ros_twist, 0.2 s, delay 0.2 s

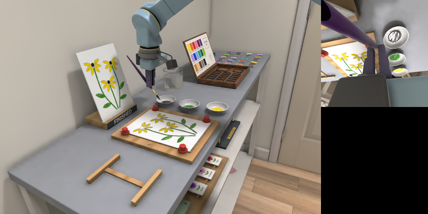R 712 71 96, 8 -1 -100, 0 -100 1, 7. Camera 304 664 355, 48 -76 -44, -86 -51 -5

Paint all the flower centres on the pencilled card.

twist: {linear: {x: -0.038, y: 0.233, z: -0.022}, angular: {x: 0.00, y: 0.00, z: 0.00}}
gripper: {position: 0.000}
